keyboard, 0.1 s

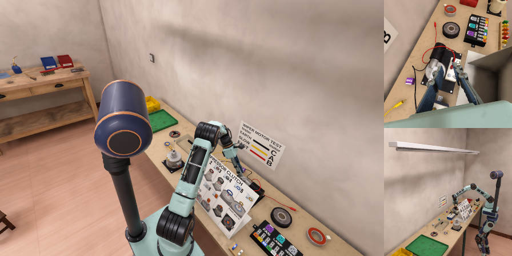R 342 880 759, 47 79 -40, -39 -22 -89, 30. Base. Camera 1048, 3 59 81, 100 -5 0

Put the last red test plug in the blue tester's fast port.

> d7 r2 s1 k2 q3 j1
